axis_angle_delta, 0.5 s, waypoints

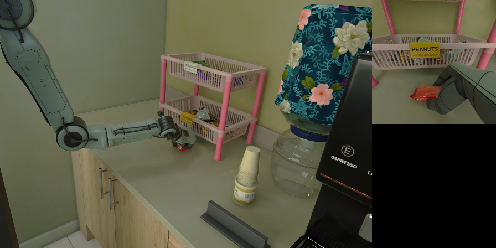R 660 -190 21, 34 46 -82, 84 -54 4, 14, tips 20 33 149, 20 79 150, 8 52 82, -13 50 73. Base. Camera -292 -818 632, 77 49 -40, 56 -82 8

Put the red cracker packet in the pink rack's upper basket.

position: -2.2 0.4 3.9; gripper: 1.0; thumb: 0.0 0.3 0.0; index: 0.0 -0.2 0.0; middle: 0.0 0.0 0.4; ring: 0.0 -0.1 0.4
base: 0.0 0.0 0.0
